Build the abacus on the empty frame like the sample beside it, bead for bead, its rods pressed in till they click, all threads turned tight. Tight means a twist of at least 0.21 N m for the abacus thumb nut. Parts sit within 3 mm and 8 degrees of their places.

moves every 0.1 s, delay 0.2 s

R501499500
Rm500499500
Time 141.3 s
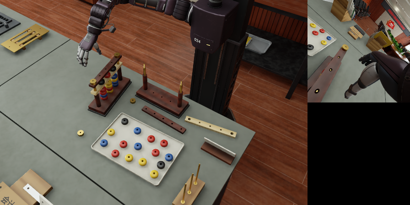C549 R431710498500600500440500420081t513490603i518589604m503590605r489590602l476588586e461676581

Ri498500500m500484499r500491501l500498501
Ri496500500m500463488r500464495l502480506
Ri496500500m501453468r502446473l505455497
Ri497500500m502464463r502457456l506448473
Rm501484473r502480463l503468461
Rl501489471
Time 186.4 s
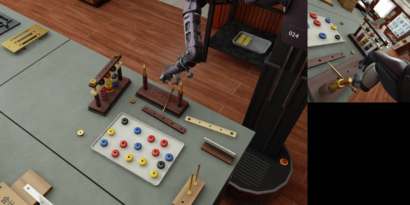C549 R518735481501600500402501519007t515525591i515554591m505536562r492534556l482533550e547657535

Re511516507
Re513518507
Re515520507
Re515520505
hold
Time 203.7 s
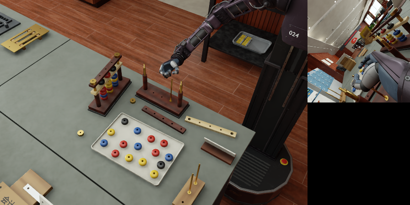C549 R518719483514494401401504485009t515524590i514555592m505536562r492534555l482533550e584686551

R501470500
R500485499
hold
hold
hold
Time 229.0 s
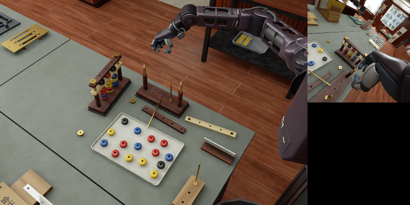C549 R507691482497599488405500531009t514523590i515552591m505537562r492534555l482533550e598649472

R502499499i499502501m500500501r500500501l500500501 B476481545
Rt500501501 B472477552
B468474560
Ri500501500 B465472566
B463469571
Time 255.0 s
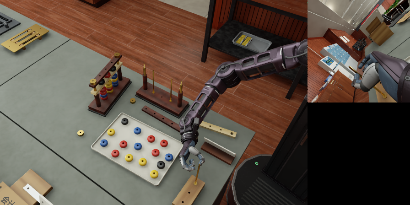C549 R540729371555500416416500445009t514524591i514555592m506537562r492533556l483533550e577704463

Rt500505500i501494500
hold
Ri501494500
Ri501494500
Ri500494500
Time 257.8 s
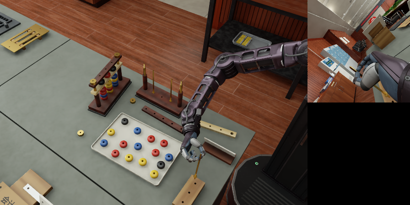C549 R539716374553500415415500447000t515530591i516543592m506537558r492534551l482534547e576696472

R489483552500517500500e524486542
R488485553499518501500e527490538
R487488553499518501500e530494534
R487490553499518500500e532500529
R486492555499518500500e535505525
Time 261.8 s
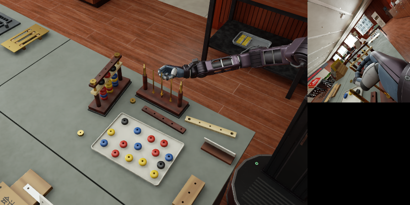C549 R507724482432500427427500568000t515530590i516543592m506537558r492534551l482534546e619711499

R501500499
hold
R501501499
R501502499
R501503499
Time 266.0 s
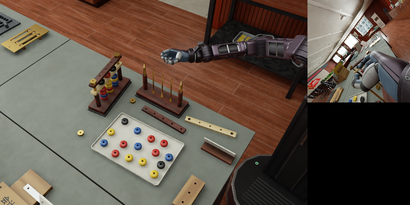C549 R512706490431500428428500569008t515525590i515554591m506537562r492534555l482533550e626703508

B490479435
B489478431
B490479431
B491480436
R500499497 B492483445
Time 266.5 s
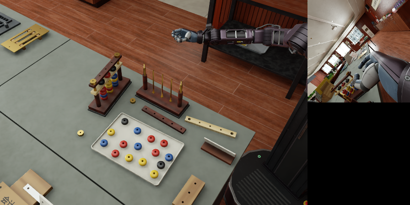C549 R526707535417500444444500583008t515525590i515554591m506537562r492534555l482533550e641703528

B494487458
B496491472
hold
hold
hold
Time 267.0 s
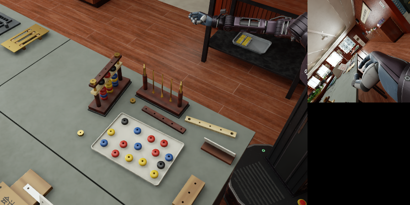C549 R548707571408500461461500592008t515525590i515554591m506537562r492534555l482533550e659703543

hold
hold
hold
hold
hold
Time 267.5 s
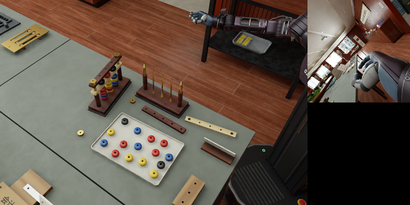C549 R547707570408500461461500592008t515525590i515554591m506537562r492534555l482533550e658703542

R492497487502499500500
R485495475505497500500
R480494467511493500500
R479494466516490500500
R479494466518489500500
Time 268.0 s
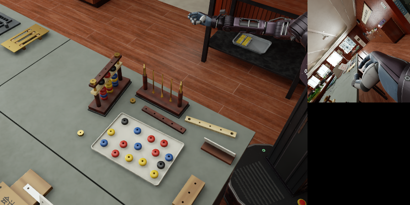C549 R544706566409501459459497591008t515525590i515554591m506537562r492534555l482533550e656705541

R479494465519488500500
R479494465519488500500
R478495464519488500500
R478496464518489500500
R478496465518489500500
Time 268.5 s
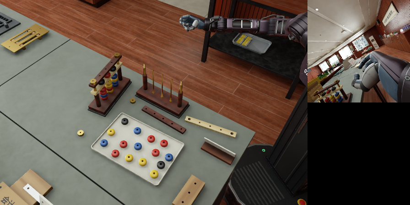C549 R533703548418517445442470576008t515525590i515554591m506537562r492534555l482533550e647701545

R479496465518488500500
R479496464519488500500
R479498464518489499500
R478498464518489500500
R478499464518489500500
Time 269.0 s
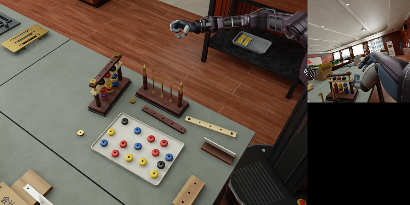C549 R522702530431537438429449549008t515525590i515554591m506537562r492534555l482533550e634694548

R479500464519489500500
R481501466518489500500
R482502468516489500500
R483502471515491499500
R485503473514492500500
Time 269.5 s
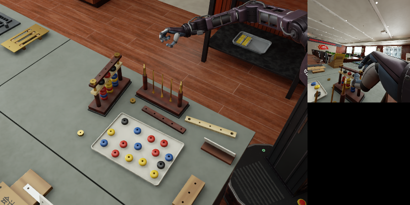C549 R510703511443557441423438515008t515525590i515554591m506537562r492534555l482533550e617683548

R486504474514492500500e475490488
R485507472514491500500e474492485
R484509470515490499500e473493482
R483512469517489500500e470494478
R483517468518489500500e468496474
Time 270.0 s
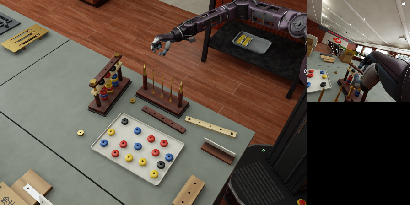C549 R502706497452572449422439486008t515525590i515554591m506537562r492534555l482533550e602675542

R484521470519489500500e471500472
R487526474519489500500e473503471
R491529482515491500500
R495528489509495500500
R499522494504498500500
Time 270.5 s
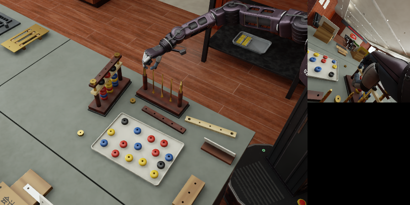C549 R493717483462586466428449453008t515525590i515554591m506537562r492534555l482533550e587674529

hold
hold
hold
hold
hold
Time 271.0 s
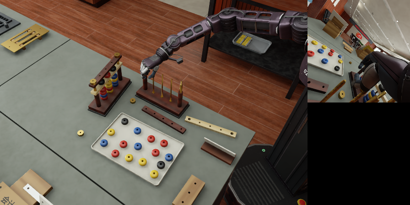C549 R491726480463588471430453445008t515525590i515554591m506537562r492534555l482533550e584678524

hold
R502498499
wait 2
R502501500
R502510499
R501521499
R501525498
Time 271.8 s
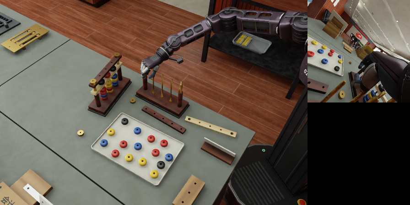C549 R492725480463588471430453445008t515525590i515554591m506537562r492534555l482533550e584678524

R501523499
R502516499
R502510499
R501507500
R501506499
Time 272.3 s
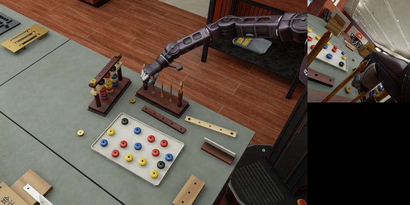C549 R492736480463588471430453445008t515525590i515554591m506537562r492534555l482533550e584686520

R501508499
R501509499
R501509499
R501509499
hold
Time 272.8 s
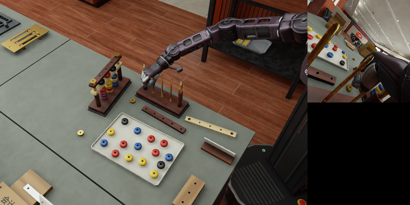C549 R492738480463589472430454445008t515525590i515554591m506537562r492534555l482533550e583688518

hold
hold
hold
R500511498
R500513498
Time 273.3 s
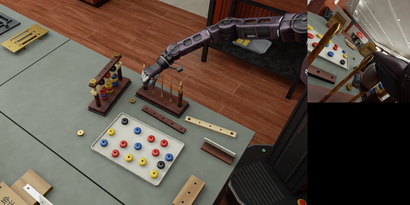C549 R492738481464589473430455445008t515525590i515554591m506537562r492534555l482533550e583687518

R501515497
R501517497498499501500
hold
hold
R500516496
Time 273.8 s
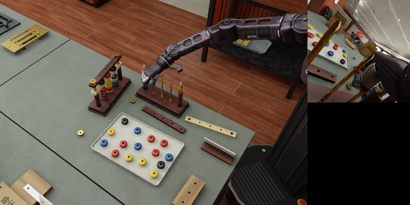C549 R492739481464589473430455445008t515525590i515554591m506537562r492534555l482533550e583688517

hold
R500515496
R500509496
R500503496
R499496496
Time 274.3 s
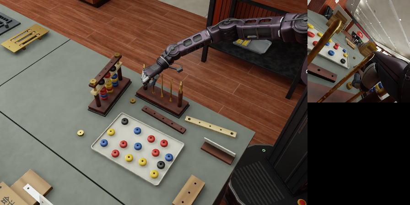C549 R492739481464590474430456444008t515525590i515554591m506537562r492534555l482533550e583688517

R499487497
R500469497
R502454497
R506453496499498501500
R511462494499497500500
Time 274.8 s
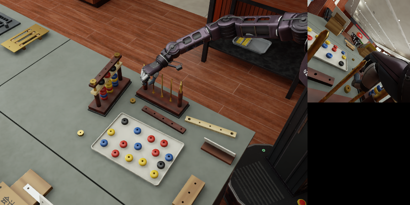C549 R491733480464589472430454445008t515525590i515554591m506537562r492534555l482533550e583684521

R518480489500496500500
R523496485500496500500
R523513484500496500500
R520525486500496500500
R512531491
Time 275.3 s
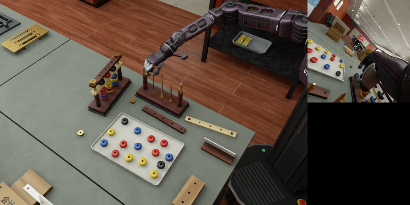C549 R498719476464588470434453442008t515525590i515554591m506537562r492534555l482533550e586672529

R505531496
R502527499
R502522499
R502515500
R501510499
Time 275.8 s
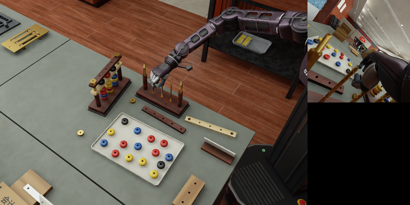C549 R503733472466588468436453439008t515525590i515554591m506537562r492534555l482533550e588682528

R500508499
R501508499
R501510499
R501512499
R500515498
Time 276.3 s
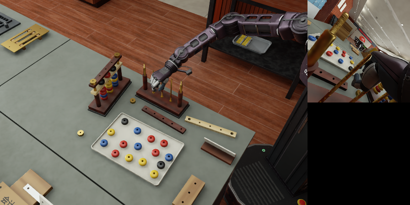C549 R503738473465588469436453440008t515525590i515554591m506537562r492534555l482533550e588686526

R500517498
hold
R500516497
hold
hold
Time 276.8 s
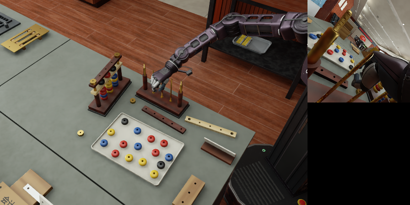C549 R503739473466589471435455439008t515525590i515554591m506537562r492534555l482533550e587686525

R500509496
R500502496
R499496496
R499487496
R500469496
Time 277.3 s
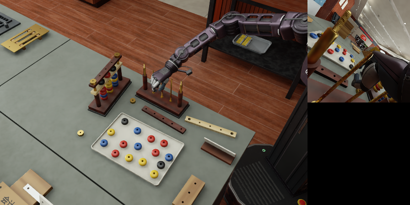C549 R503739473466590472435456438008t515525590i515554591m506537562r492534555l482533550e587684526

R502454496498499501500
R507453496499497500500
R511462493499495500500
R518479488499495500500
R523496484500494500500
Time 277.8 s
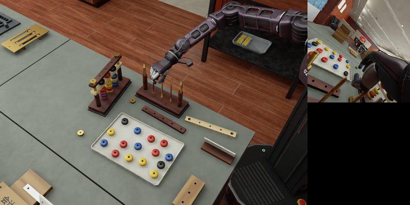C549 R503723472466589468436454438008t515525590i515554591m506537562r492534555l482533550e587673530

R524513484500494500500
R520525486500494500500
R513531491
R506531496
R502527499
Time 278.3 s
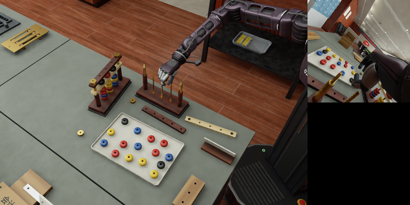C549 R514725465470588465444453432008t515525590i515554591m506537562r492534555l482533550e590675532

R501522500
R501516500
R501511499
R501508499
R501508499
